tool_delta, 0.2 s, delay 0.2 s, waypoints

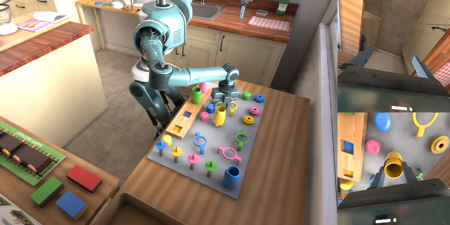R 255 675 755, 0 100 0, 99 0 11, 47. L 484 450 1458, 0 100 0, 32 0 95, 110. Base. Camera 791, 0 68 74, 100 0 0

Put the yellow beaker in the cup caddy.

R491423453500500532494 L500500500 B500500500
